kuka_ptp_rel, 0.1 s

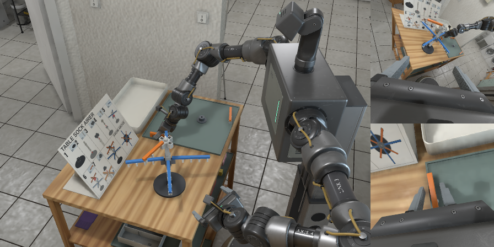R joints 64 42 -115 80 -20 -38 -46, 589 -396 39, 54 -17 -83, -30 -95 0, 38. L joints 46 98 -65 133 -21 21 -92, 371 323 389, 34 -79 -52, -77 -55 33, 110. Torso joints 908. Base. Camera 449 1087 1368, 0 -76 -65, -100 1 -1

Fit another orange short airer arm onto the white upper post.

R: PTP_REL {A1 -0.09, A2 0.00, A3 -0.03, A4 -0.03, A5 0.13, A6 -0.01, A7 -0.05}
